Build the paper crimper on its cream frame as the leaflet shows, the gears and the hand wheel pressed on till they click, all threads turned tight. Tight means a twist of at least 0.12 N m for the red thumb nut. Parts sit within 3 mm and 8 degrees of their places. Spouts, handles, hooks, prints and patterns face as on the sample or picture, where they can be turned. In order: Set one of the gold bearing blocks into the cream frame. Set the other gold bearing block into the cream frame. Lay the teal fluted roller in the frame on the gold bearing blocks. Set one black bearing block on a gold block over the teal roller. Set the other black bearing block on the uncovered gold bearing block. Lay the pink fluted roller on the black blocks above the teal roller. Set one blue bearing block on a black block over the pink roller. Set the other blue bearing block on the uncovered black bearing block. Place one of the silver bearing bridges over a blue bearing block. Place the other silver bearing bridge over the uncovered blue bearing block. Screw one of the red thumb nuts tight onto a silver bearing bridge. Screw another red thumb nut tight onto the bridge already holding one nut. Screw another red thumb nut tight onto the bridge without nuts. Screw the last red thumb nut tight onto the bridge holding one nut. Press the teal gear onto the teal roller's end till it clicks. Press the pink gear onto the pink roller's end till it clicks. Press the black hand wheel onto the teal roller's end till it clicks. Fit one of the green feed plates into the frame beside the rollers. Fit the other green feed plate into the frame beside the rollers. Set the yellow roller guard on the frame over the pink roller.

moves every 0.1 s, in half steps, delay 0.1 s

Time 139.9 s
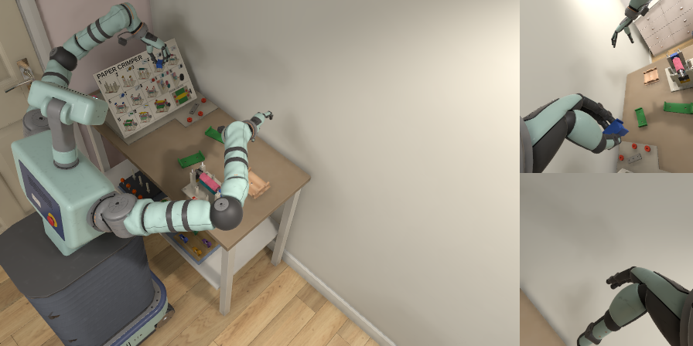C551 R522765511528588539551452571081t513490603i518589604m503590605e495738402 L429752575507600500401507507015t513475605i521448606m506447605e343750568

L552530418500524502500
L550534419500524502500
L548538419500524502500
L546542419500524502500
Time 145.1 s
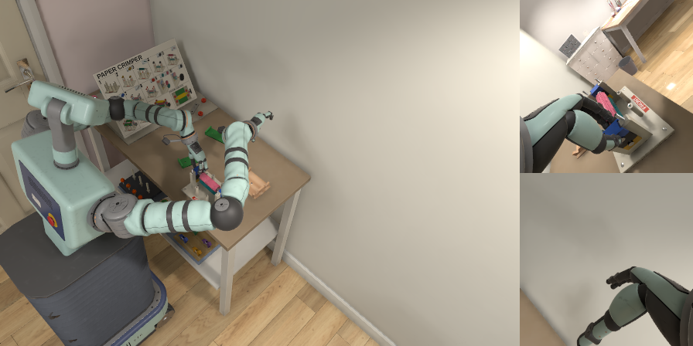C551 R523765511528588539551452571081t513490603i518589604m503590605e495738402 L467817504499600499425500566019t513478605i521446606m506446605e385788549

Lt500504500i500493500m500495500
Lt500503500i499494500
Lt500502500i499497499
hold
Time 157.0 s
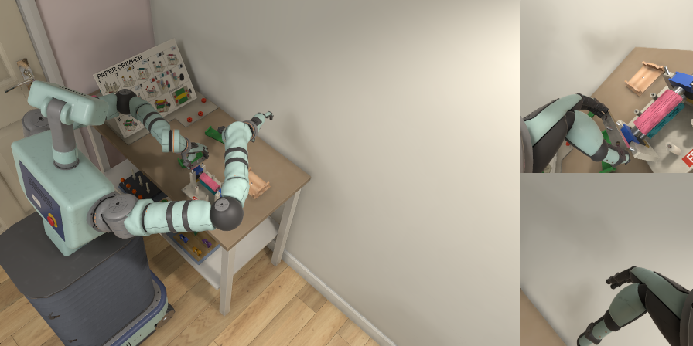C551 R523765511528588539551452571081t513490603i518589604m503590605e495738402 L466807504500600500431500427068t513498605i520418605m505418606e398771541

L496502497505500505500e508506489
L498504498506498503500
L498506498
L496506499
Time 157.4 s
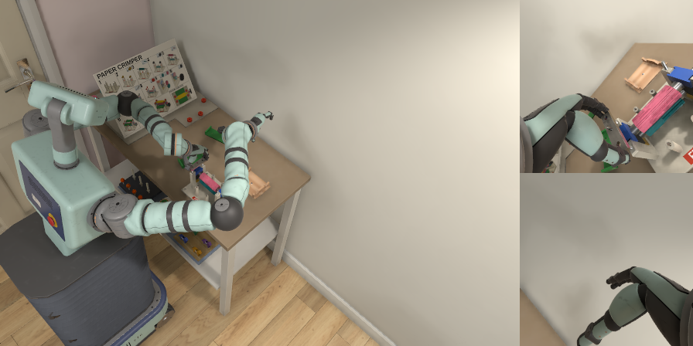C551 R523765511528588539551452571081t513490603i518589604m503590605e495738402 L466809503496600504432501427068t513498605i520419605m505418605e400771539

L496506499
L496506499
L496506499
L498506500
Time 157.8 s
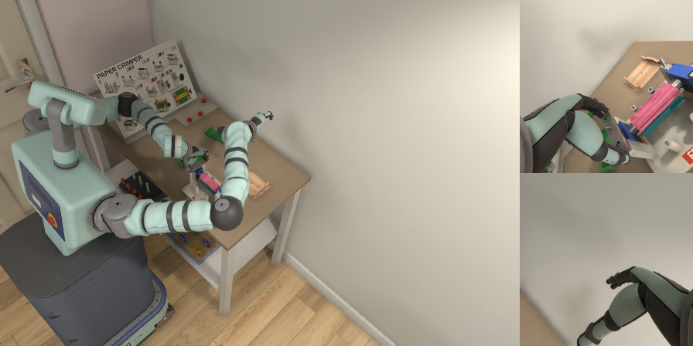C551 R523765511528588539551452571081t513490603i518589604m503590605e495738402 L466811503496600504432501427068t513498605i520419605m505418605e400772539

L498506500
L496506499
L496506499
L496506499
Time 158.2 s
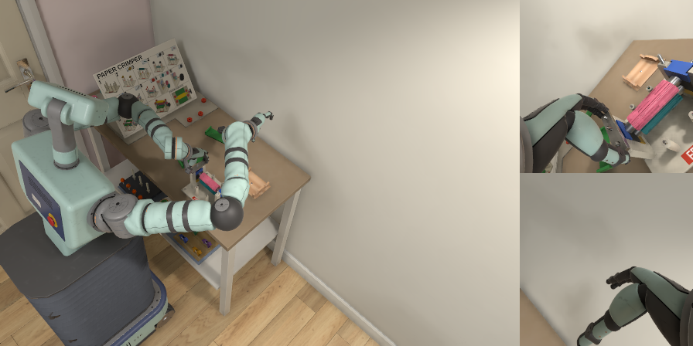C551 R523765511528588539551452571081t513490603i518589604m503590605e495738402 L466813503496600504432501427068t513498605i520419605m505418605e400774538

L496506499
L498502500
L498498502
hold
L496498499
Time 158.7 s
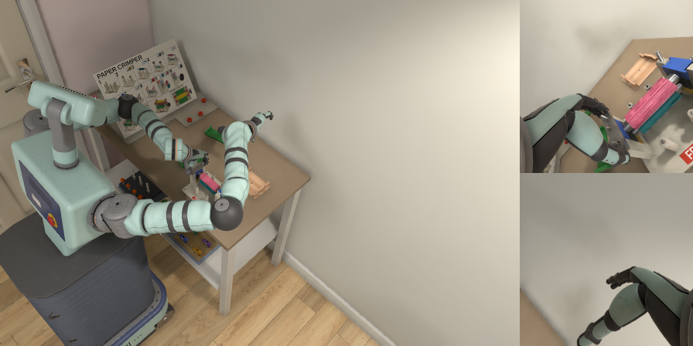C551 R523765511528588539551452571081t513490603i518589604m503590605e495738402 L466815503496600504432501427068t513498605i520419605m505418605e400775538

hold
Lt500492500i500505501m500503500
Lt500501500i500501500m500500501
Li500499500m500499500
Lt500501500i500498500m500498500
Lt500501500i500497500m500497499
Lt500502500i500497500m500497500
Lt500506500i500497500m500496500
Li500499500m500499500
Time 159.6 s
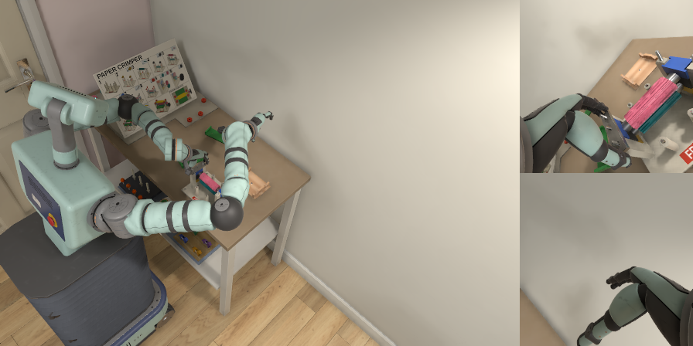C551 R523765511528588539551452571081t513490603i518589604m503590605e495738402 L466815503496600504432501427077t512503604i520414605m505414605e400775538

hold
hold
Lm501501500
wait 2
L497472504500502500500
L496448513
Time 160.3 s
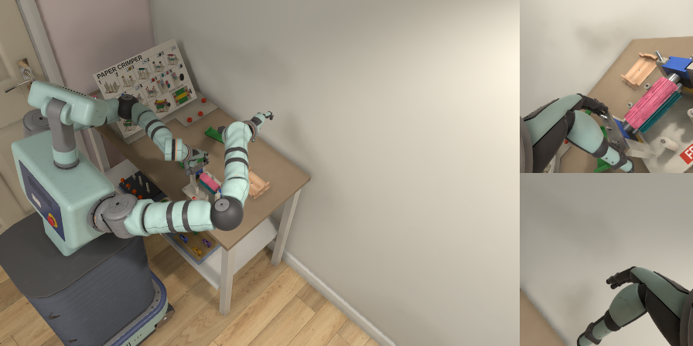C551 R523765511528588539551452571081t513490603i518589604m503590605e495738402 L466815503496600504432501427080t512507604i520414605m506414605e400775538

L487442542498504502500
L480442572495508503500e459490550
L475446587493508505500e450496554
L471448590493510507500e447494552
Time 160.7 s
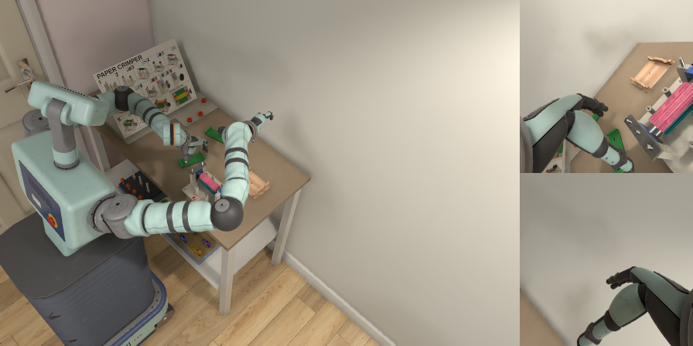C551 R523765511528588539551452571081t513490603i518589604m503590605e495738402 L464803512495600503429499430080t512507604i520414605m506414605e395770545

L469448590493510507500e448494546
L467448588495510507500e449494540
L465450587495512507500
L463452589495512507500
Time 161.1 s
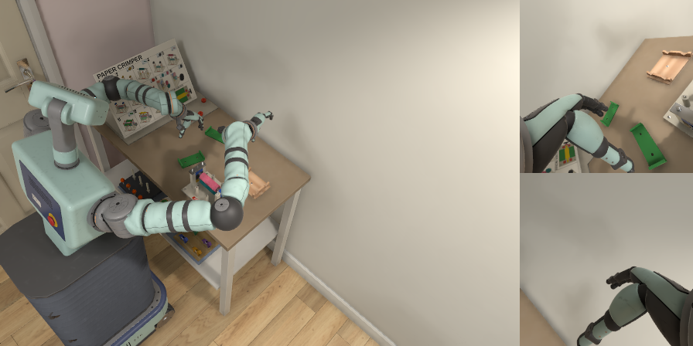C551 R523765511528588539551452571081t513490603i518589604m503590605e495738402 L458793532490600498424491436080t512507604i520414605m506414605e383768556

L463454589495512507500
L461454589492512509500
L459456588494510509500e467492515
L459456588497510508500
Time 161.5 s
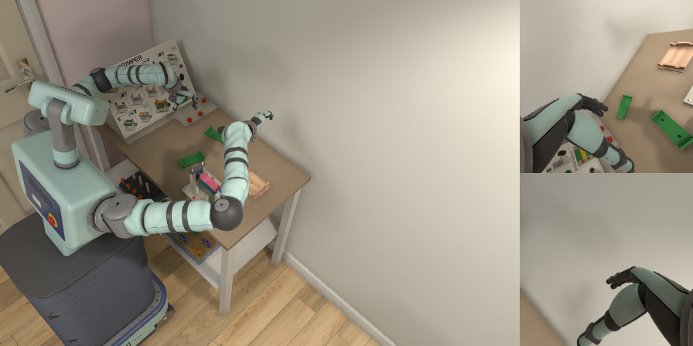C551 R523765511528588539551452571081t513490603i518589604m503590605e495738402 L449782552484598493419483444080t512507604i520414605m506414605e372765562

L459458588495510507500
L459458588497510508500
L457460588497508506500
L457464588497506504500e493484503
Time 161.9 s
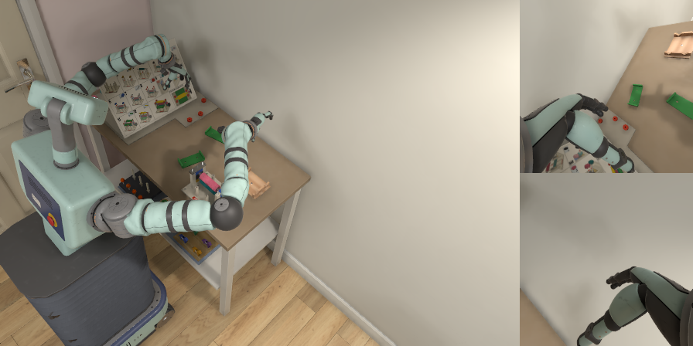C551 R523765511528588539551452571081t513490603i518589604m503590605e495738402 L439772575477597491415476452080t512507604i520414605m506414605e364760565

L457464588500504502500e502484500
L457466588502502502500e505480497
L459470584e509480493
L463476575e513474494
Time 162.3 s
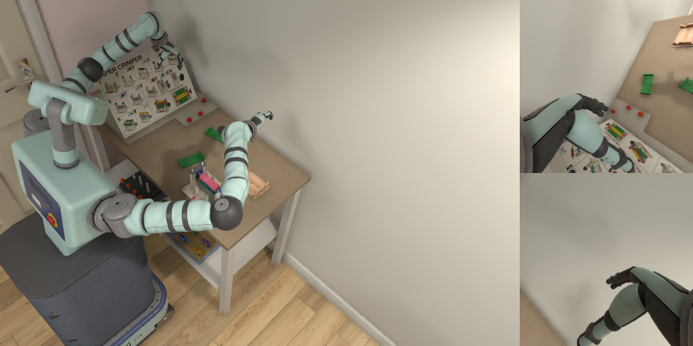C551 R523765511528588539551452571081t513490603i518589604m503590605e495738402 L431766593476596489415473455080t512507604i520414605m506414605e364756565

L471484562e515474492
L478488547
L488494524
hold
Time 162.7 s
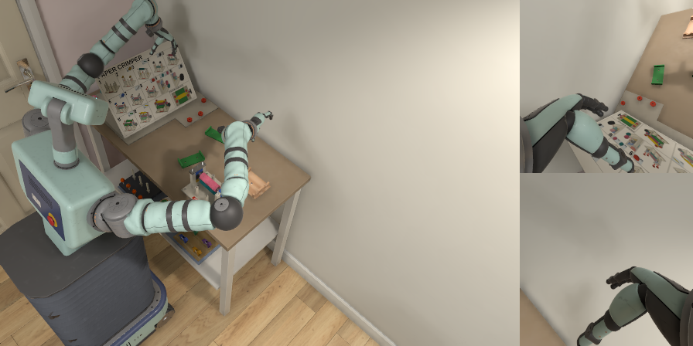C551 R522765511528588539551452571081t513490603i518589604m503590605e495738402 L424763607475596489415473455080t512507604i520414605m506414605e366751564

hold
hold
hold
hold
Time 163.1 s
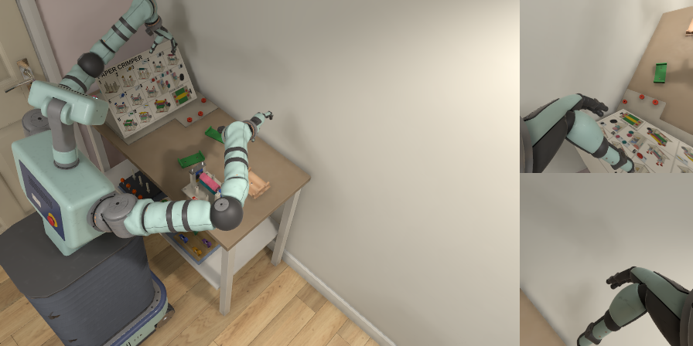C551 R522765511528588539551452571081t513490603i518589604m503590605e495738402 L424763608475596490415473455080t512507604i520414605m506414605e366751564

L497498493
hold
hold
hold
B501503500
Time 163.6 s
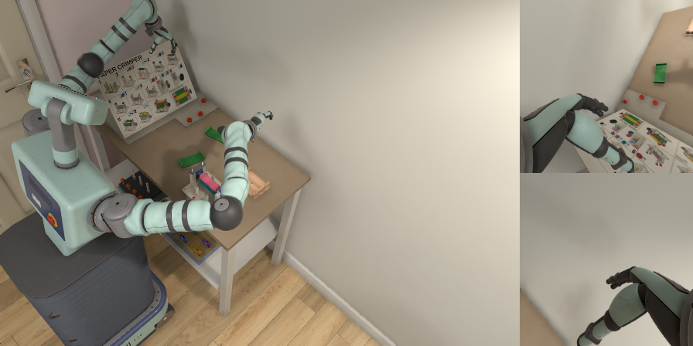C551 R522765511528588539551452571081t513490603i518589604m503590605e495738402 L424763608475596490415474455080t512507604i520414605m506414605e366751564

B504512499
B508525498
B512538498
B516547497
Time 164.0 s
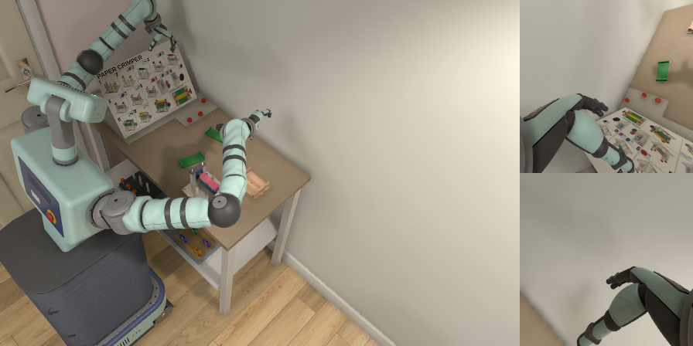C551 R520765516528588539552452571081t513490603i518589604m503590605e492738407 L422762613475596491415473455080t512507604i520414605m506414605e363751569

B518553496
B518556496
B518555497
B517551497
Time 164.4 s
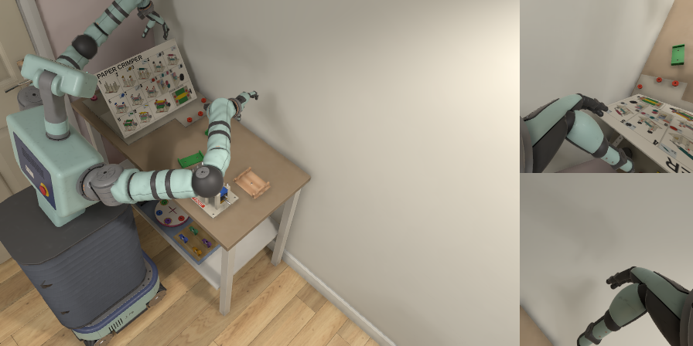C551 R507765541529588538552452571081t513490603i518589604m503590605e478738432 L410763640475596491414474456080t512507604i520414605m506414605e351751596

B514543497
B511533498
L502494488 B507522499
hold
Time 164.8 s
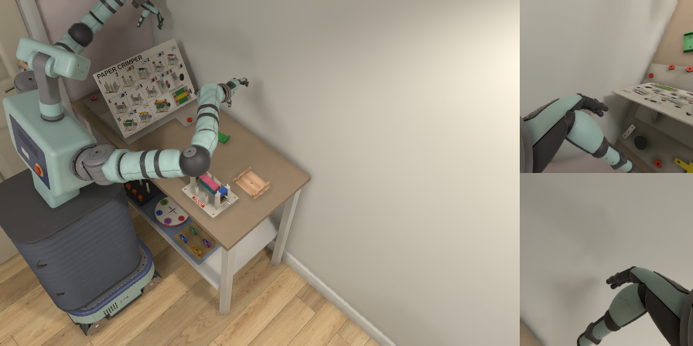C551 R500765556529588538553452570081t513490603i518589604m503590605e470738446 L404763655475596490414474457080t512507604i520414605m506414605e345751611

hold
hold
hold
hold
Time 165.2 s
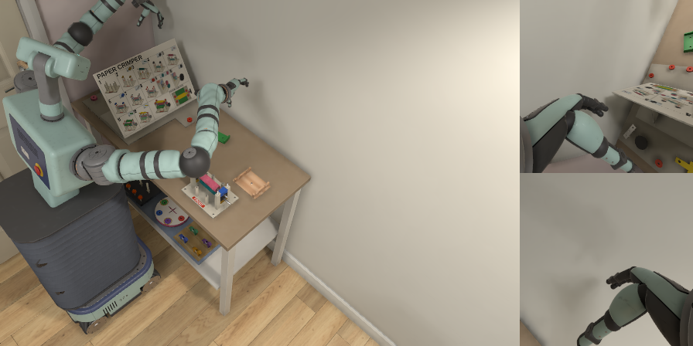C551 R501765553529588538553452570081t513490603i518589604m503590605e470738446 L405762652475596491414474457080t512507604i520414605m506414605e345751611

hold
hold
hold
hold
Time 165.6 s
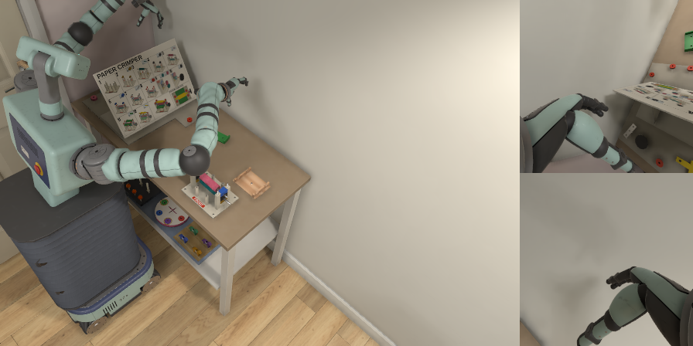C551 R500765555529588538553452570081t513490603i518589604m503590605e470738446 L404763654475596491414474457080t512507604i520414605m506414605e345751611

hold
L497518504t500497500i500504500m500502500
L496540511498502500500t500491500i500509500m500508500
L495552515t500488500i500512500m500512500
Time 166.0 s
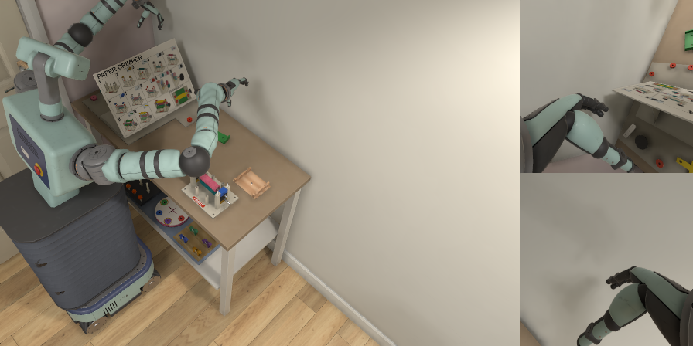C551 R500765554529588538553452570081t513490603i518589604m503590605e470738446 L404766654475596491414473457077t513505605i520417605m506415605e344752611

L495558517498502498500t500489500i500512500m500512500
L495560515498502498500t500489500i500512500m500512500
L497560516498502498500t500488500i500512500m500512500
L497560516498504498500t500492500i500507500
